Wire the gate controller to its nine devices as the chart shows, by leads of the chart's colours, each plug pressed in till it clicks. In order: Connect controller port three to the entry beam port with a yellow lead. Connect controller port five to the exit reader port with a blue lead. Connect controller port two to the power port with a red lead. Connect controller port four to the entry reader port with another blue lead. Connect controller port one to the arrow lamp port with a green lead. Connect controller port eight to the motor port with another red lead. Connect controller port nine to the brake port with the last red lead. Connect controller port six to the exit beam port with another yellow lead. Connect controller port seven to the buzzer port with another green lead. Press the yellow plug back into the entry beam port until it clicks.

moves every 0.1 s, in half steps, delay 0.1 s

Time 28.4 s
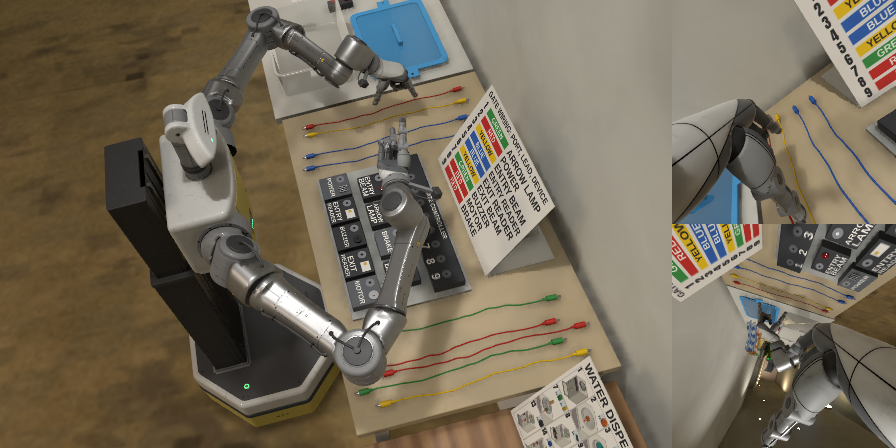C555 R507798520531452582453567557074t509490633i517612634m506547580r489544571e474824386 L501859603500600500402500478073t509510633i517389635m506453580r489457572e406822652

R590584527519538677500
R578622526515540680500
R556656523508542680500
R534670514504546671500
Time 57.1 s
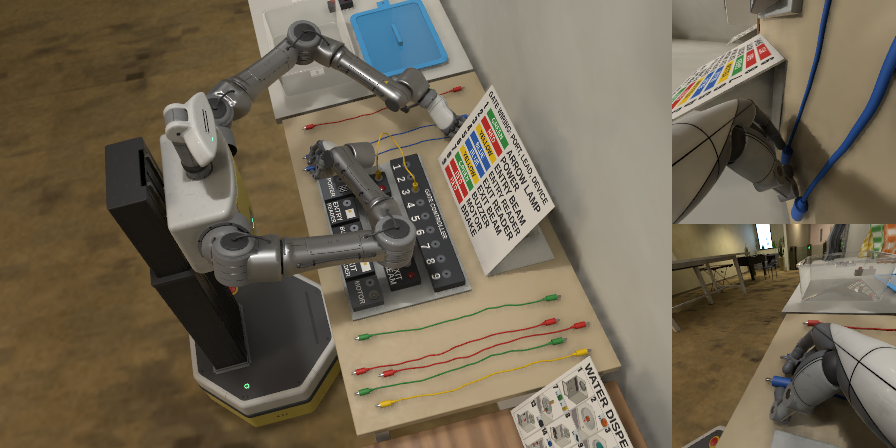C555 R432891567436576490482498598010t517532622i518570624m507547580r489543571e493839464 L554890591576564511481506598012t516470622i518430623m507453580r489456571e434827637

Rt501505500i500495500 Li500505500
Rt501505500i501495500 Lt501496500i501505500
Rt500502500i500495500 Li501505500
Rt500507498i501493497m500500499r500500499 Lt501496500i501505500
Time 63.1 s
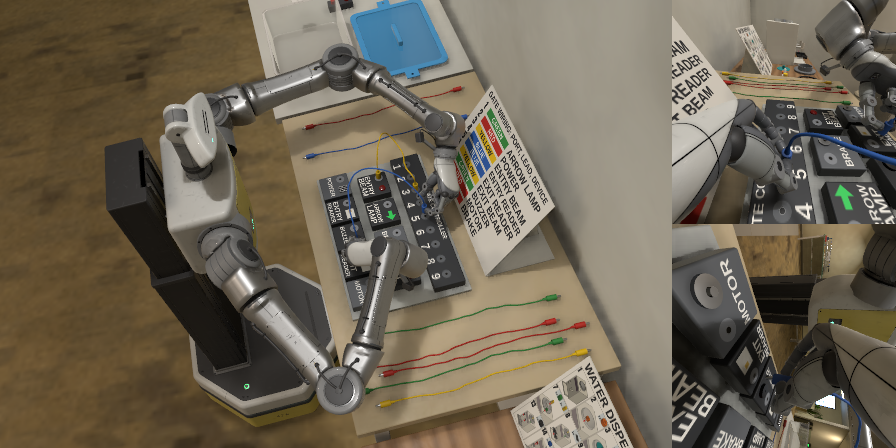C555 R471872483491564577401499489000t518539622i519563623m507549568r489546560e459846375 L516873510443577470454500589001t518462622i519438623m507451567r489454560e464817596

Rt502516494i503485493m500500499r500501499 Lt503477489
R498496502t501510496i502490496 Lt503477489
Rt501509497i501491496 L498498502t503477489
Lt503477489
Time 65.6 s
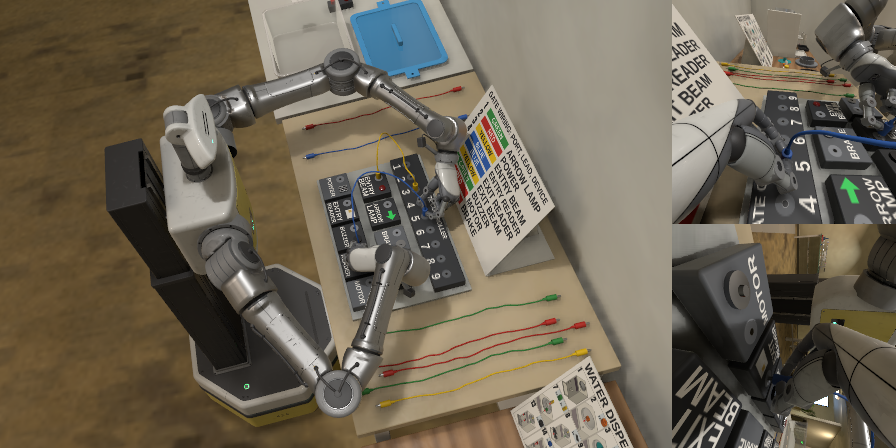C555 R471877483490561579401497490000t518539622i519563623m507549568r489547560e458851375 L516877510442577473454496589001t518462622i519438623m507451567r489454560e465819594

R498514502t502522490 L496516501t503477489
R498514502t502522490 L495518503t503477489
R498514502t502522490 L497518503t503477489
R500512502t502523490 L498516502t503477489
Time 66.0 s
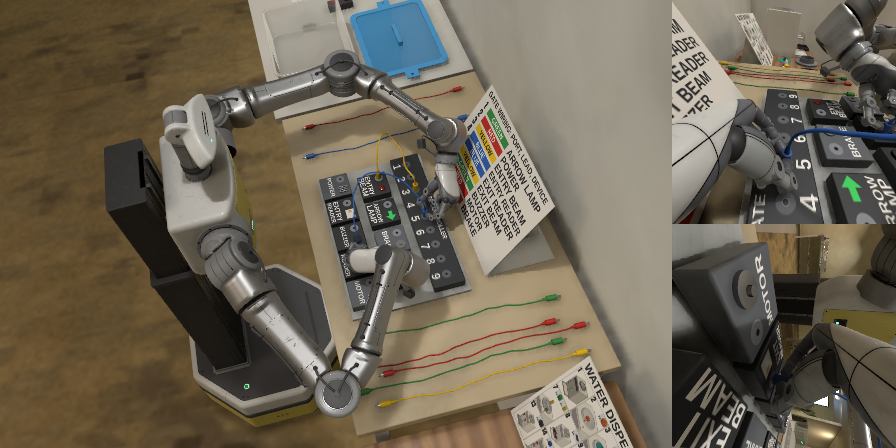C555 R471879483490560579401497490000t518539621i519563623m507549568r489547560e457853376 L516879510442577473454496589001t518462621i519438623m507451567r489454560e465821594

R498510502t502523490 L495512503502500500500t503477490
Rt502522490 Lt503477490
Rt502522490 Lt503477490
Rt502522490 Lt503477490
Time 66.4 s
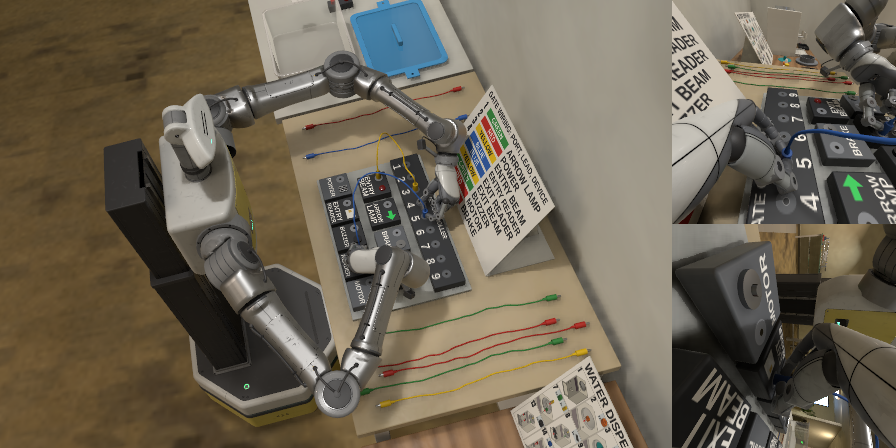C555 R471879483490561579401497490001t518539621i519563623m507549568r489547560e457853376 L516879510442577474454496589001t518463621i519438623m507451567r489454560e465821593

Rt501516494i503485492 Lt502484494i503515493
R498506500t500505498i501495498 L497510503t501495498i501505498
Rt500499500i500500501 L497508503t500501500i499500500
R498502502i500501500 L495506503i499499500
Rt500499500 L495500503t500501500
R497494503t500499500i500501499 Lt500501500i500499500
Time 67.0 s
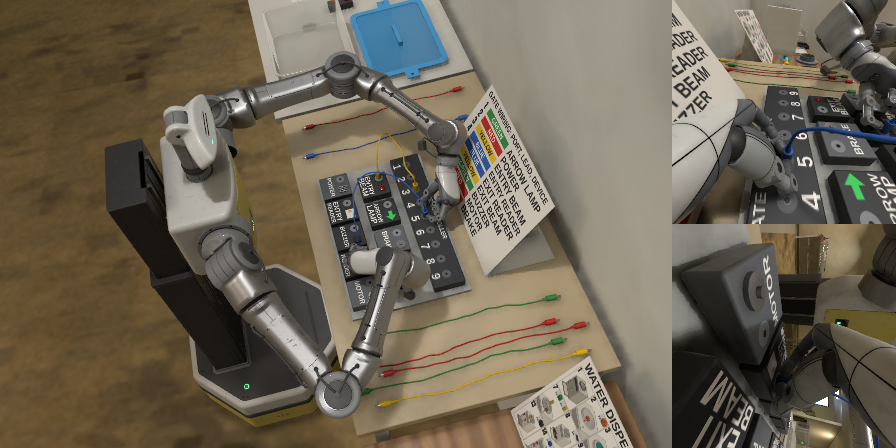C555 R471880483490561579401496490003t518537621i519565623m507549568r489547560e457853376 L516881510442577474454495589004t517464621i519436623m507451567r489454560e465821594

Rt499497500i499503499 L496494501t500504500i500497500
R498496502t499492500i499508500m500499504r500498503 Lt499507501i499491500m500501504r500501504
R499492496t498490501i498510501m500498507r500499505 L502492502t499508501i499488500m500502507r500501506
R501472480t499493501i499506501m500498508r500499506 L514474509i499492500m500501509r500501507
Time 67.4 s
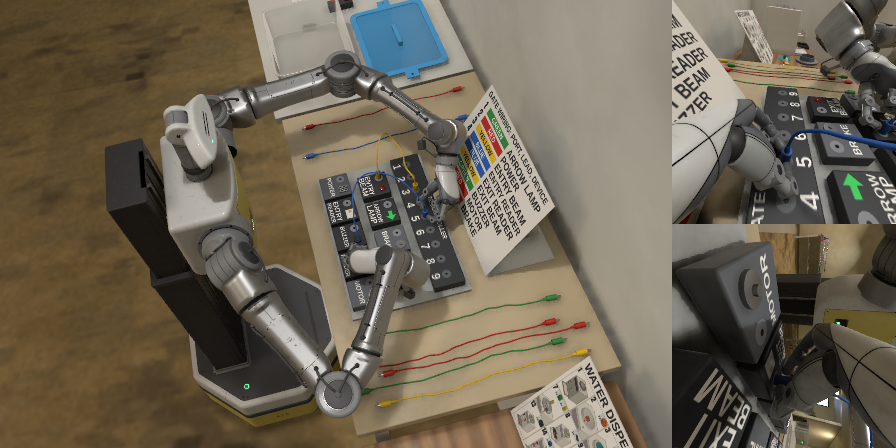C555 R471879483490561579401497490013t516530621i518572623m507547571r489546563e457853375 L516880510442577474454495589013t516470622i518428624m507453571r489455564e465821594

R502448464m500500507r500499506e491458477 L529452517i500498500m500501507r500501506e508482475
R502424453m500500505r500499505e490442473 L538432521i500501500m500500505r500501505e511484472
R504406456500500502500m500501504r500498504e491436475 L540420523500500498500m499500503r500501503e509486467
R500394471492506506500e503434486 L534412524501502494500r500501502e508472475
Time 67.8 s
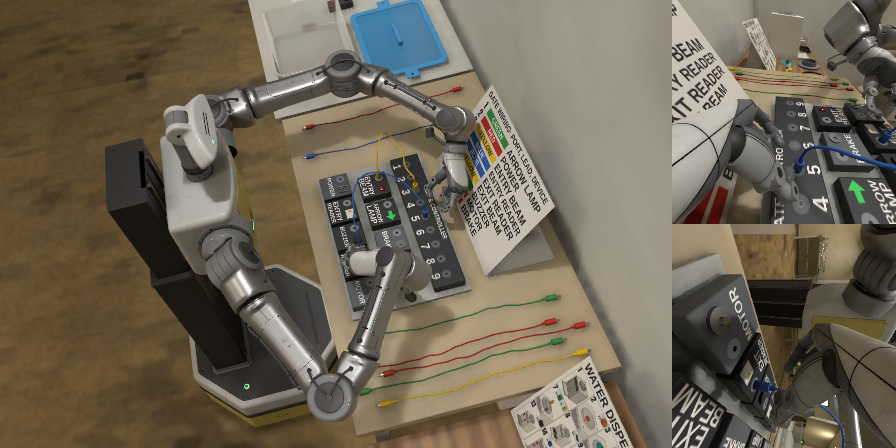C555 R472867475490561579401497490017t516527622i517574623m507547579r489545569e455845371 L523869514442577474454496589017t516473622i518425624m507453578r489456570e466818591

R498390491485510511500e515434499 L525406524503502488500e500450484
R493388511480514516500e528438513 L515402524506502481500m500500501
R489392530478516517500e541446528 L507400524507504477500
R483406558478518517500e554460541 L501404531508504475500
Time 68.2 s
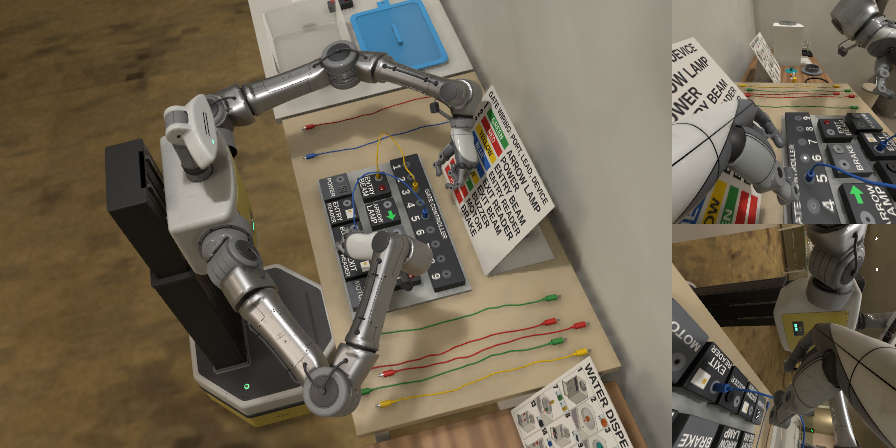C555 R471842474491570571401487501017t516527622i517574623m507547580r489543571e458827371 L529848519451585478455498589017t516473622i518426624m506453580r489457571e465804590

R477426581478518517500e567470556 L500414545508504475500
R472454598477518519500e573478566 L503432566508504475500
R469476608477518519500e575484577 L506450581508504475500
R468492614478518517500e573484584 L508472592507502477500
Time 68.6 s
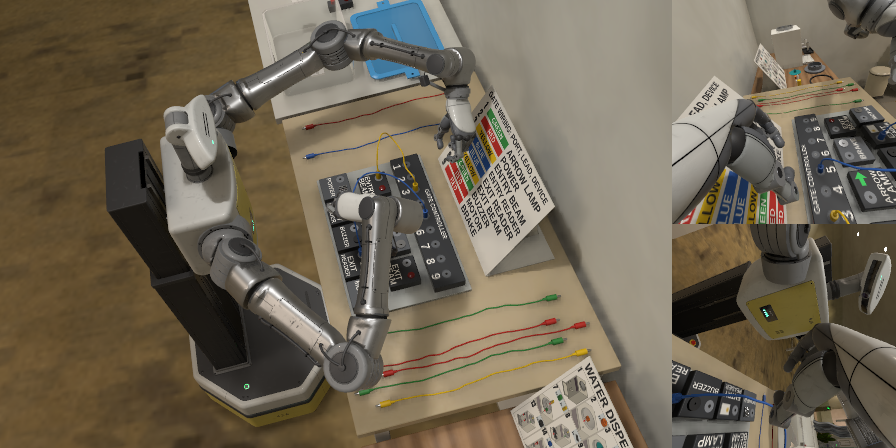C555 R467833489490579560404477515017t516527622i517574623m507547580r489543571e469822380 L531834529465592483457500590017t516473622i518426624m506453580r489457571e461796596

R468498614478518516500e566482589 L507490594507504477500
R468500614480520516500e562480596 L509498596508504475500
R467502611480520518500e556478599 L509504596508504475500
R467500611478520517500 L508500598508504475500
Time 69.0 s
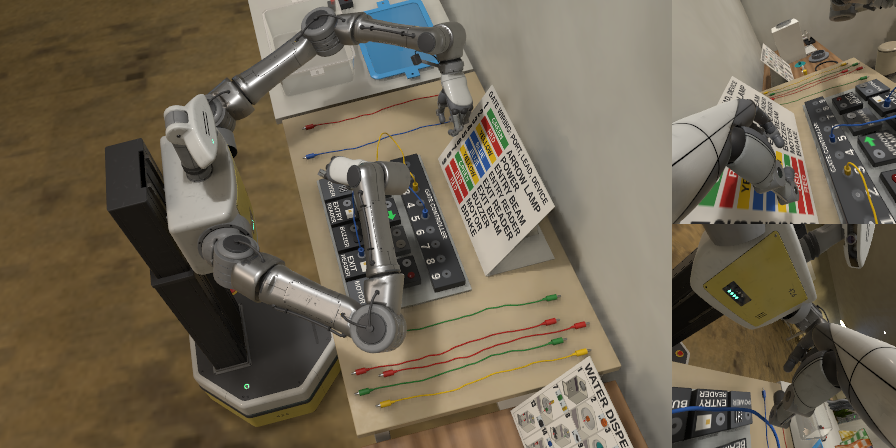C555 R461833512487587547410469532017t516527622i517574623m507547580r489543571e483817398 L534833549482598489460503591017t516473622i518426624m506453580r489457571e455793607

R466500613478518516500 L506500598508504475500
R468504614478518516500e537472609 L507504596507504477500
R468504614480520516500e528464613 L509504596508504475500
R468504612480520516500e520464611 L509504594508502475500
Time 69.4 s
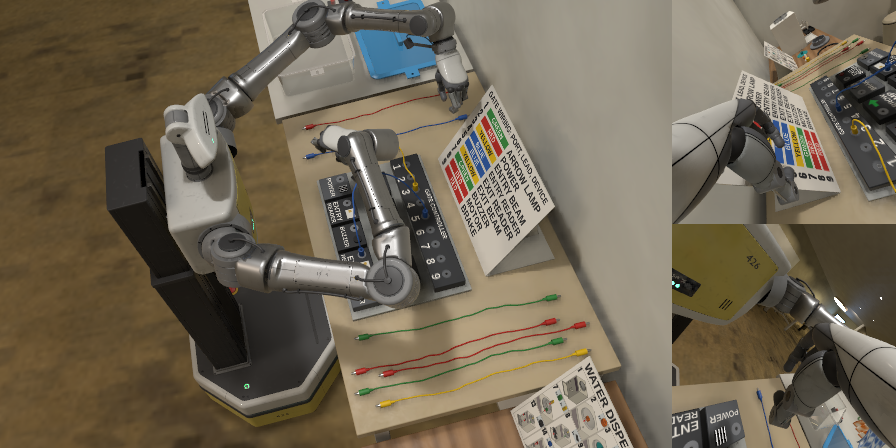C555 R455834535481592533419466548017t516527622i517574623m507547580r489543571e492811420 L537834570499600494463505593017t516473622i518426624m506453580r489457571e448795618

R469502610478520516500e513468614 L507502594508502475500
R469502610478520516500e506472618 L507502594508504475500
R468504612478520516500e498472616 L509504596508504475500
R468506612478520516500e490472615 L509504594508504475500
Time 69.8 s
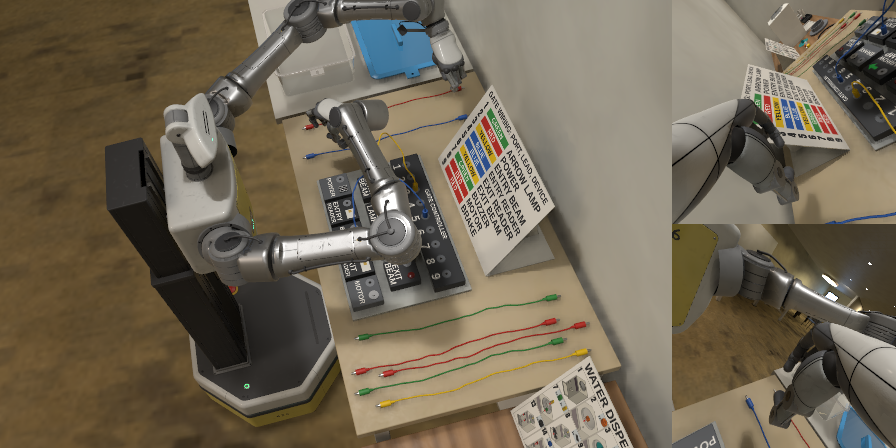C555 R449834557473594520431466564017t516527622i517574623m507547580r489543571e495803444 L540835590517599499466507594017t516473622i518426624m506453580r489457571e441797627

R469506610478520516500e484480615 L509508594510502476500
R469508608480518516500e478488616 L510516592510502476500
R470514606480518516500e472494615 L509526586508502475500
R473532602478520516500e468502605 L507544577508504475500
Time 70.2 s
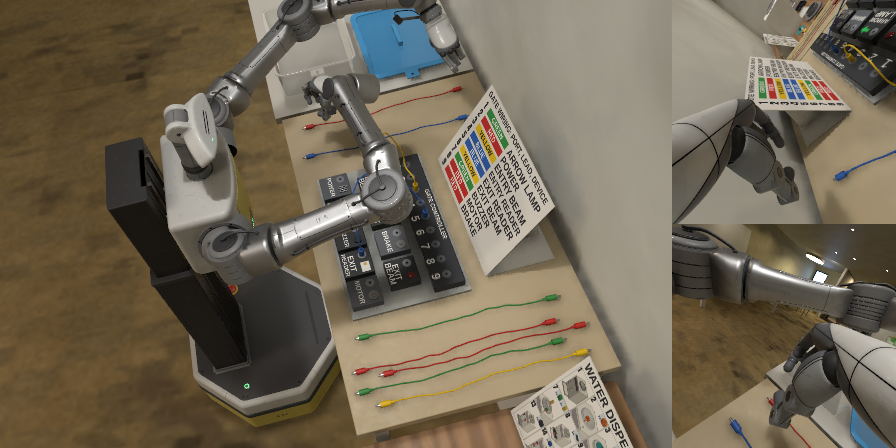C555 R443836579463593509444471577017t516527622i517574623m507547580r489543571e492798468 L543837611534594504470507595017t516473622i518426624m506453580r489457571e435801633

R474550597478520516500 L506560571510504476500
R477570581478520516500 L505574559510504476500
R481588565478520516500 L502582548508502475500
R486598552478520516500e473552566 L502588537508502475500e476558523
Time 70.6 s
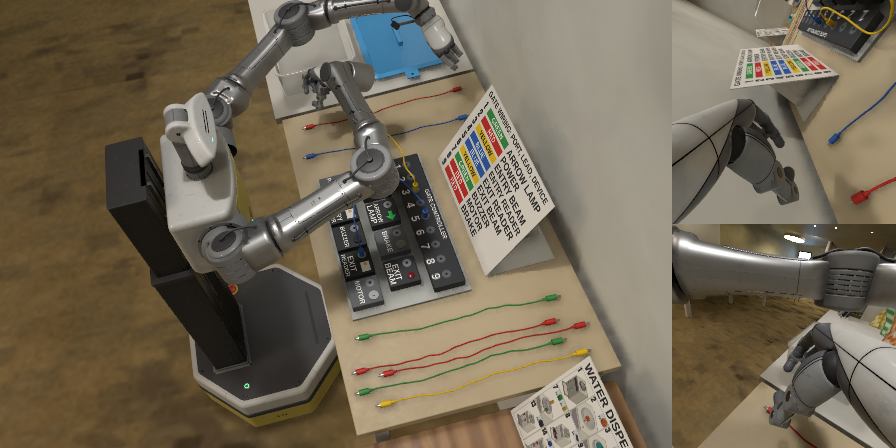C555 R438847598453588498458479588017t516527622i517574623m507547580r489543571e485801489 L545851626550586507474507596017t516473622i518426624m506453580r489457571e430810639

R485604546478520516500e472556559 L501590533508502475500e478560517
R485606540478520516500e471562555 L503592533508504475500e484566509
R484606535478518514500e470568553 L505590532508504475500e495570503
R482598527481516512500e469564544 L511584525507502479500e501566494
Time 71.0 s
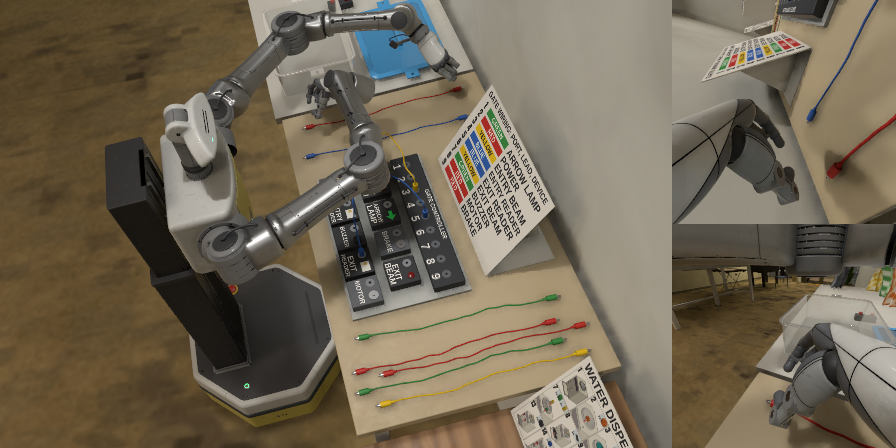C555 R435870608441580490473492596017t516527622i517574623m507547580r489543571e478815504 L547872635566574511477506597017t516473622i518426624m506453580r489457571e424825643

R480586518486512509500e474554533 L513574515505502485500
R480566506493508505500e483544521 L513554507
R482544500 L510536500501500496500
R488520497 L504516499
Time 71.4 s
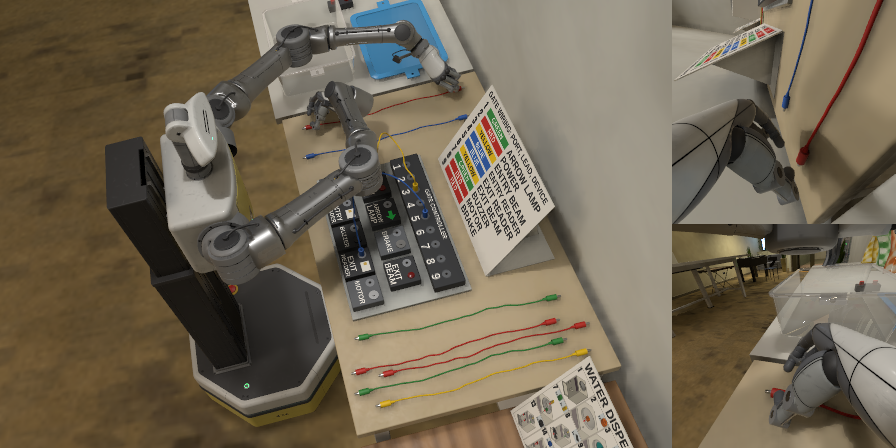C555 R432884611436576488479497598017t516527622i517574623m507547580r489543571e475823508 L550884637571569511479506598017t516473622i518426624m506453580r489457571e426833641

R493504496
hold
R498498498
hold
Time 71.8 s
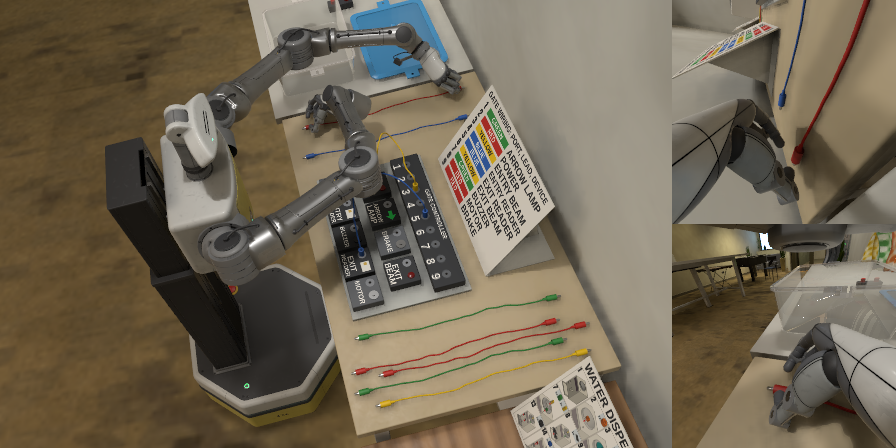C555 R431886611436576489480497598017t516527622i517574623m507547580r489543571e475824508 L550885638571569512478506597017t516473622i518426624m506453580r489457571e427835641

hold
L499494494
hold
L497494493
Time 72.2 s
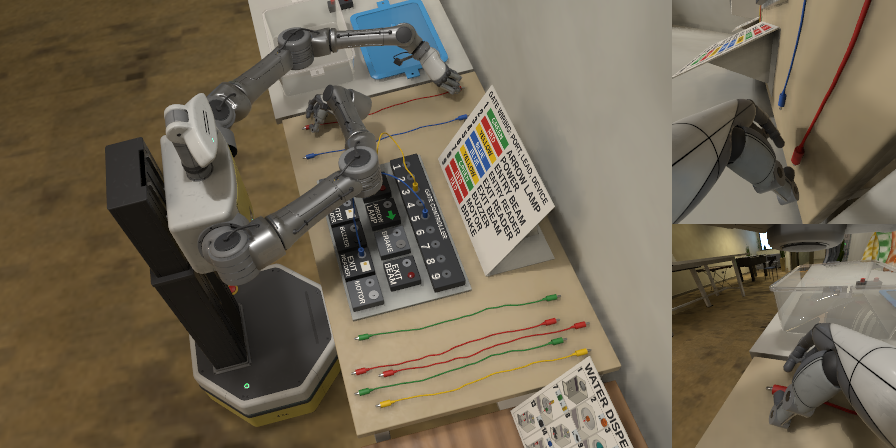C555 R431886611436576489480497598017t516527622i517574623m507547580r489543571e475824508 L551885637571569512478506597017t516473622i518426624m506453580r489457571e427835641

L497496495
hold
hold
R497512495500498500500t500503500i500497500 L500514498500498500500t500497500i500503500
R495526493t501505500i501495500 L500528498t501495500i500505500
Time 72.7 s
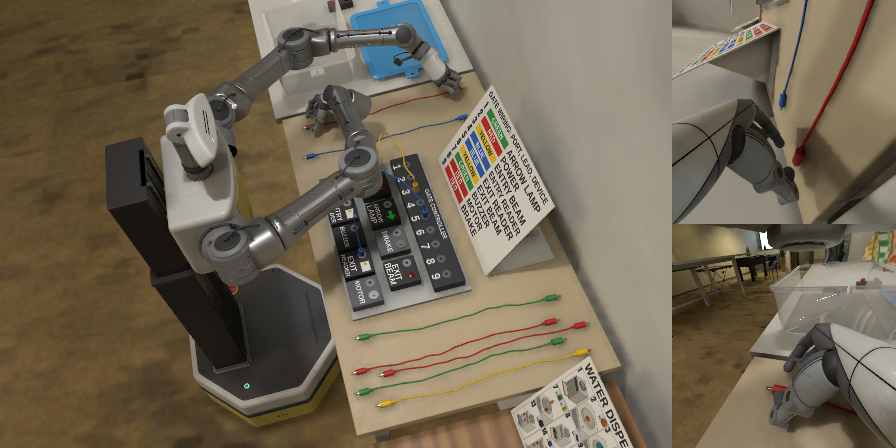C555 R431886611437576489479497598017t516527622i517574623m507547580r489543571e475825508 L551885637571569512478506597017t516473622i518426624m506453580r489457571e427836641

R497526495t501505500 L500528498500498500500
R499516496t501505500i501495500 L498516498t501495500i501505500
Rt501505500i500495500 L498504498t501495500i501505500
Rt501505500 Li501505500
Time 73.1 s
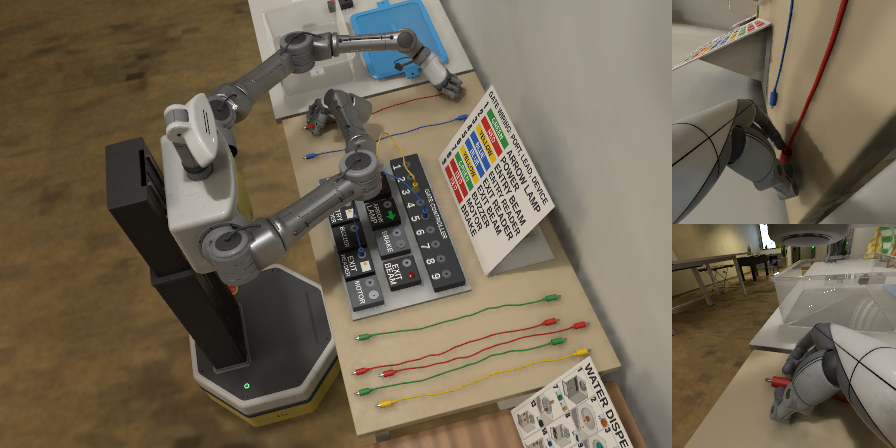C555 R430891610436576488479498598010t517532622i518569623m507547580r489543571e474828508 L551890637571569512477506597010t517468622i518430624m506453580r489457571e427838640

Rt501505500i500495500 Lt501495500i500505500
Rt501505500i501495500 Lt501495500i500505500
Rt500501500i500499500 Li500505500
Rt501509497i502492496m500500498r500500499 Lt500497499i501504498
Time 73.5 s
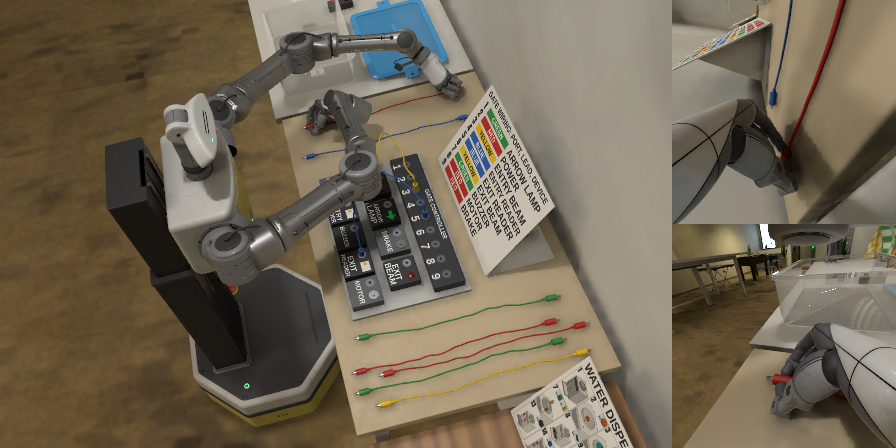C555 R430891610437576488479497598002t517537623i519564624m507547580r489543571e474828508 L551890637571569513477506597003t517464622i519435624m507454580r489457571e428838640

Rt502518492i503483490m500500496r500500497 Lt501488496i503513493m500500497r500500498
Rt502523489i504478486 Lt502479491i504520487r500500497
Rt502522490m500500497r500500497 Lt502477490i504522487m500500496r500500497
Rt502523490i504479488m500500497r500500497 Lt502477490m500500497r500500497
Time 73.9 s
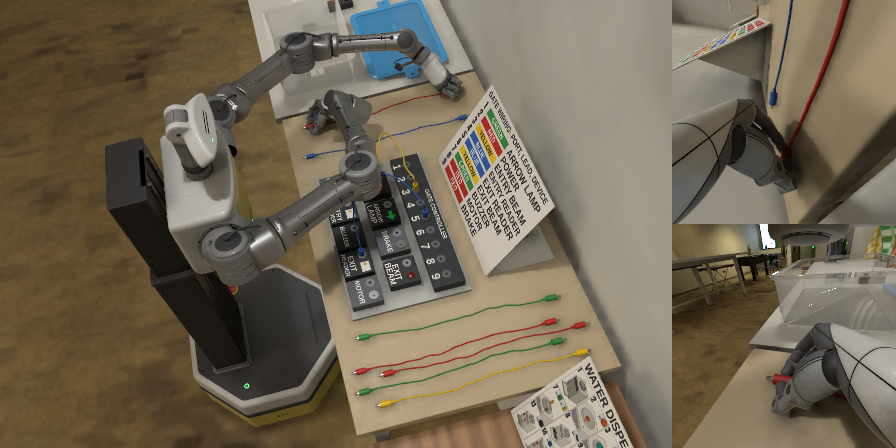C555 R430891610437576488479497598000t518539622i519563623m507548577r489543569e474828508 L551890637571569513477506597001t518462622i520437623m507453578r489457569e428838639

Rt501518493i502483492m500500497r500500497 Lt502477490m500500497r500500497
Rt501512496i501489495m500500497r500500497 Lt502477490m500500497r500500497
R499498496t501510497i500490496m500500497r500501497 Lt502477490m500500497r500500497
R499498494t501510496m500500497r500501497 Lt502477490m500500497r500499497
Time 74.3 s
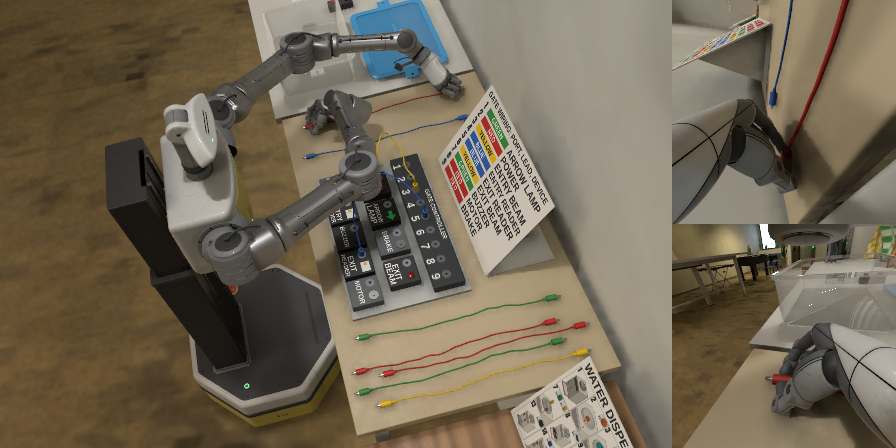C555 R430891610437576488479497598000t518539622i521563623m507548573r489543565e474828508 L551890637571569512477506597001t518462622i519437623m507453574r489457566e428838639

Rt501510496m500500497r500501497 Lt502477490m500500497r500499497
Lt502477489m500500497
Rt501511496m500501497r500501498 Lt502477489m500499497r500499498
Lt502477490
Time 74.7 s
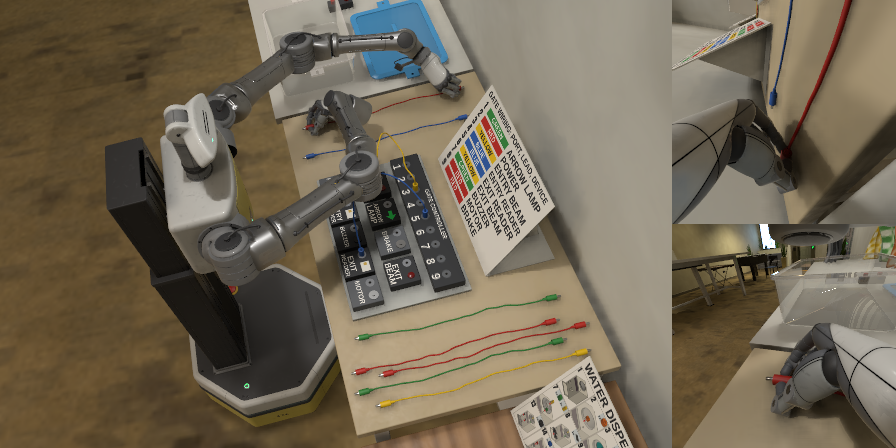C555 R430891610437576488479497598001t518539622i519563624m507548569r489545561e475828508 L551890637571569513477506597001t518462622i519437623m507453569r489455562e428838639

R500488498 L495488497t502477490m500498499r500499499
R507464497t501511496r500501500 L487460493t502477490m500499499r500498499e491474510
R513436497503496497500 L478426487499500506500t502481491i503518490
R520414494511490488500e510450492 L468400478495498515500t501486495i502513494r500499499
